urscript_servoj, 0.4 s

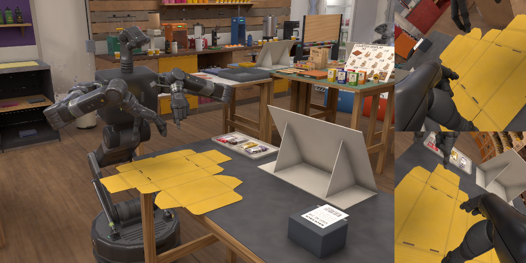R joints 95 37 -63 79 106 -83 -37, 562 -131 174, 0 4 -100, 17 98 4, 96, tips 15 -10 124, 21 102 125, 4 105 125, -13 105 122, -28 103 103. L joints 91 35 -63 128 59 -95 63, 447 60 156, 8 -3 -100, -94 34 -9, 69, tips 15 12 123, 15 -101 125, 6 -43 76, -10 -40 69, -21 -38 62. Torso joints 187. Base. Camera 1794 -678 643, -80 50 -32, 53 84 -2
servoj([1.6602, 0.6406, -1.0983, 1.3708, 1.8524, -1.4447, -0.6498]) # right
rq_move(0) # right
set_thumb([0.015, -0.010, 0.124]) # right
set_index([0.021, 0.102, 0.125]) # right
set_middle([0.004, 0.105, 0.125]) # right
set_ring([-0.013, 0.105, 0.122]) # right
set_little([-0.028, 0.103, 0.103]) # right
servoj([1.5803, 0.6097, -1.0947, 2.2363, 1.0213, -1.6659, 1.1053]) # left
rq_move(72) # left
set_thumb([0.015, 0.012, 0.123]) # left
set_index([0.015, -0.101, 0.125]) # left
set_middle([0.006, -0.043, 0.076]) # left
set_ring([-0.010, -0.040, 0.069]) # left
set_little([-0.021, -0.038, 0.062]) # left
set_torso([0.187])
set_base([0.000, 0.000, 0.0000])

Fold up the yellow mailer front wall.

servoj([1.6302, 0.6050, -1.1073, 1.3572, 1.8394, -1.4249, -0.6807]) # right
set_thumb([0.015, -0.011, 0.124]) # right
set_index([0.021, 0.104, 0.125]) # right
servoj([1.5628, 0.5909, -1.1162, 2.2441, 0.9879, -1.6658, 1.1268]) # left
rq_move(111) # left
set_thumb([0.015, -0.002, 0.124]) # left
set_index([0.014, -0.093, 0.125]) # left
set_middle([0.006, -0.044, 0.075]) # left
set_ring([-0.010, -0.040, 0.066]) # left
set_little([-0.021, -0.040, 0.060]) # left
set_base([0.000, 0.000, -0.0002])
